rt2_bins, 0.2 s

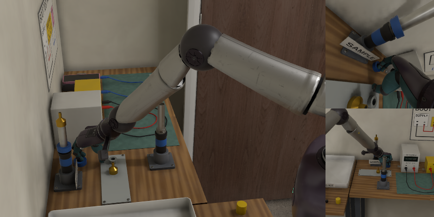R 771 -57 24, 15 -34 -93, 97 24 7, 48, tips 15 15 124, 24 78 125, 6 78 125, -10 40 66, -21 39 59. Camera 114 806 779, 38 -79 -48, -90 -44 1

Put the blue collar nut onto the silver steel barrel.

0 129 129 133 128 129 128 127 128 128 128 128 128 128 128 128 128 128 128 128 128 128 128
